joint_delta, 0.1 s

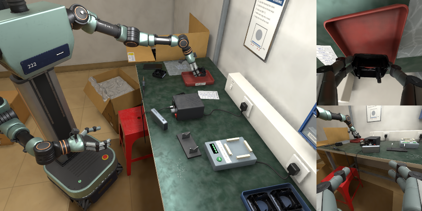R joints -9 4 101 80 -70 7, 439 -45 85, 33 92 -21, 94 -34 0, 90, tips 0 -54 145, 12 53 147, -12 53 147. L joints 30 52 43 45 -60 -96, 529 736 73, 40 24 -89, -50 87 0, 74, tips 0 48 145, 12 -43 146, -12 -43 147. Torso joints 670. Camera 1005 -404 773, -44 63 -64, 82 57 -1

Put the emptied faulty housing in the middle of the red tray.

R500500500500500500501t500499500i500500500m500501500 L501498494500505497485t500482499i500515499m500514499
